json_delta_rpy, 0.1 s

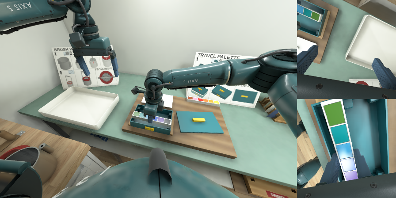R 399 14 89, 1 3 -100, 98 -18 0, 29. L 454 220 287, 0 0 -100, 0 100 0, 110. Base. Camera 112 6 480, 73 6 -68, 8 -100 0

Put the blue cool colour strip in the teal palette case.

{"right": {"position": {"x": 0.0, "y": 0.6, "z": -6.1}, "rotation": {"roll": -0.7, "pitch": 0.2, "yaw": 0.0}, "grip": 0.17}}
